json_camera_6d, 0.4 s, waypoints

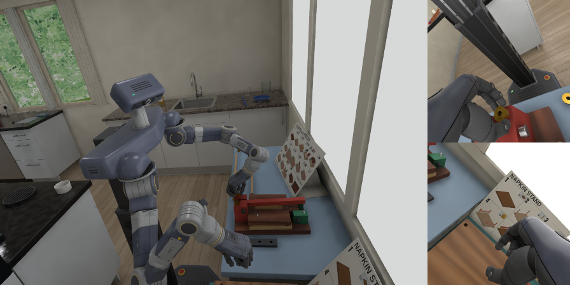R 78 361 723, 13 89 43, 99 -13 -2, 18, tips 15 24 125, 16 69 125, 7 44 74, -10 40 66, -22 39 59. L 117 249 1173, 13 89 44, 99 -16 4, 21, tips 17 -31 124, 24 -67 125, 6 -67 125, -9 -40 59, -22 -40 53. Base. Camera 887, -13 -89 -43
{"right": {"position": [0.078, 0.361, 0.723], "rotation": [-0.038, -0.429, 0.902, 0.991, -0.133, -0.021], "gripper": 0.018, "thumb": [0.015, 0.024, 0.125], "index": [0.016, 0.069, 0.125], "middle": [0.007, 0.044, 0.074], "ring": [-0.010, 0.040, 0.066], "little": [-0.022, 0.039, 0.059]}, "left": {"position": [0.117, 0.249, 1.173], "rotation": [-0.102, -0.427, 0.898, 0.987, -0.157, 0.037], "gripper": 0.021, "thumb": [0.017, -0.031, 0.124], "index": [0.024, -0.067, 0.125], "middle": [0.006, -0.067, 0.125], "ring": [-0.009, -0.040, 0.059], "little": [-0.022, -0.040, 0.053]}, "base": [0.000, 0.000, 0.000]}

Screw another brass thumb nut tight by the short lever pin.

{"right": {"position": [0.078, 0.361, 0.723], "rotation": [-0.038, -0.429, 0.902, 0.991, -0.134, -0.022], "gripper": 0.018, "thumb": [0.015, 0.023, 0.125], "index": [0.016, 0.069, 0.125], "middle": [0.007, 0.044, 0.074], "ring": [-0.010, 0.040, 0.066], "little": [-0.021, 0.039, 0.059]}, "left": {"position": [0.116, 0.250, 1.173], "rotation": [-0.653, -0.253, 0.714, 0.746, -0.377, 0.549], "gripper": 0.018, "thumb": [0.015, -0.034, 0.123], "index": [0.024, -0.067, 0.125], "middle": [0.006, -0.066, 0.125], "ring": [-0.010, -0.040, 0.059], "little": [-0.021, -0.040, 0.053]}, "base": [0.000, 0.000, 0.000]}
